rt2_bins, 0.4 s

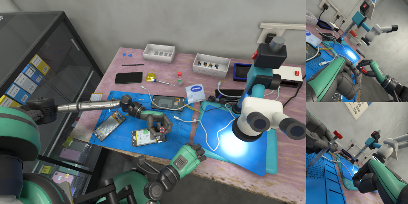R 494 46 50, 61 10 -79, 76 24 61, 0, tips 13 40 123, 21 48 125, 4 50 125, -12 51 122, -28 53 109. L 418 140 82, -16 -98 -15, -99 16 1, 0, tips 18 -38 106, 19 -54 107, 7 -45 63, -10 -43 56, -22 -41 51. Camera 362 -77 694, 13 52 -84, 88 -45 -15

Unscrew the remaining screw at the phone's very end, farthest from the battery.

0 128 128 128 128 128 128 254 128 128 128 127 127 128 128 128 128 128 128 128 128 128 128 130 128 128 127 127 174 255 128 128 128 128 128 128 128 128 128 128 128 128 128 128 128
